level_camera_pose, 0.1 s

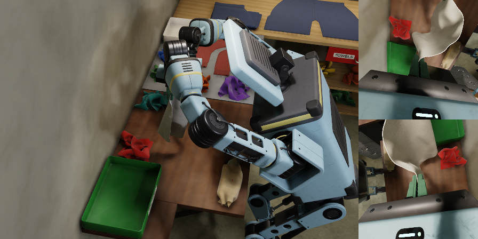R 55 1103 1434, -6 84 -54, -99 2 14, 2. L -6 1032 1288, -7 100 7, 98 8 -19, 2. Base. Camera 1387, 2 67 75, 100 -3 0
R514776608494584446401502514002 L499758572493600507598508481002 B500500500

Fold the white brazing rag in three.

R511774610495591458401502516000 L497761570495600507598506481000
